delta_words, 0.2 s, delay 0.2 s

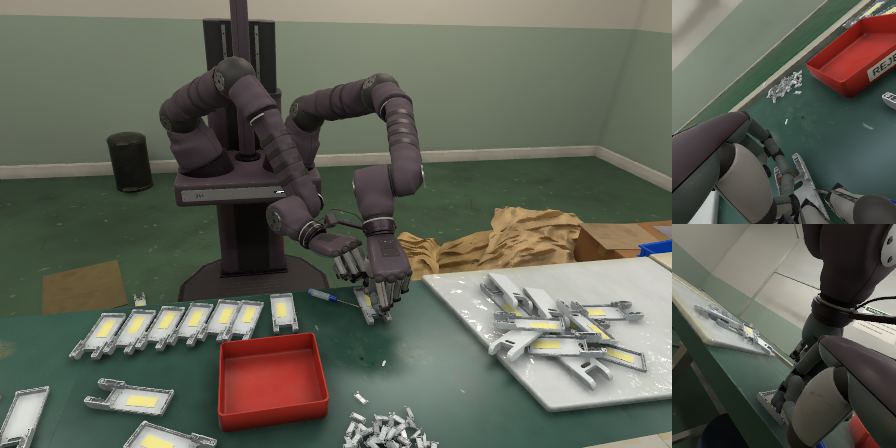R 81 559 767, 49 75 -44, 55 -66 -51, 0, tips 22 47 89, 16 40 140, 7 35 80, -9 32 71, -22 31 63. L 99 557 691, 2 100 -9, -21 10 97, 0, tips 17 -31 122, 18 -47 122, 7 -37 66, -9 -37 58, -23 -36 52. Camera 574, 2 47 88, 100 -3 0

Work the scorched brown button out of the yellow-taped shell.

R left 1 down 4 away 1 tipaway 1 tipleft 1t500500500i504481489m500500500r500500500l500500500 L up 10 open 1t501494498i501505498m500500500r500500500l500500500
